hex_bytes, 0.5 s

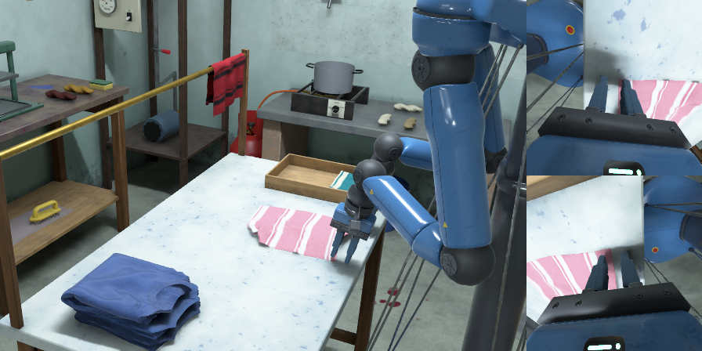R 311 733 1446, -18 98 8, 90 19 -38, 26. L 228 733 1249, -18 98 7, -90 -20 38, 26. Base. Camera 759, 2 39 92, 100 -5 0

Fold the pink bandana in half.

7FF84F7C27A17FD800B9D8027597DB8D7800802B80800800800
